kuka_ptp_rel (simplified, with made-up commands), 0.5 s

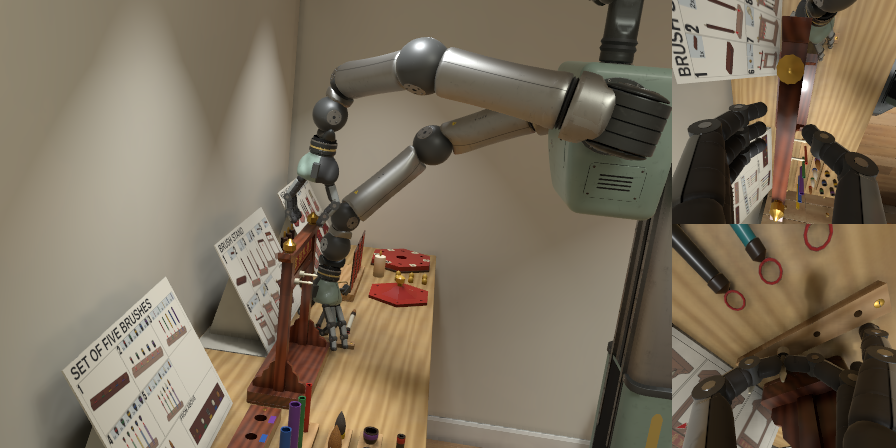R joints 68 19 -124 49 -34 10 -19, 621 -211 24, 13 15 -98, -87 50 -4, 0, tips 0 -11 128, 23 84 143, 0 7 130, -23 82 143. L joints 102 -10 -113 54 -72 17 157, 634 -70 364, 13 0 -99, -99 0 -13, 38, tips 0 29 145, 23 -27 147, 0 -27 147, -23 -27 147. Torso joints 927. Base. Camera 365 1404 743, 13 -96 -25, -98 -16 9

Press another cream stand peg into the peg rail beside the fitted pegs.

R: PTP_REL {A1 1.90, A2 1.82, A3 0.54, A4 3.86, A5 -1.15, A6 -1.33, A7 0.46}
R: GRIP(0.0)
R: SET_index({index_x 0.0, index_y -6.8, index_z 2.7})
R: SET_ring({ring_x 0.0, ring_y -2.1, ring_z 0.5})
L: PTP_REL {A1 -0.08, A2 -0.46, A3 -0.27, A4 -0.99, A5 0.00, A6 0.38, A7 -0.47}
L: GRIP(38.6)
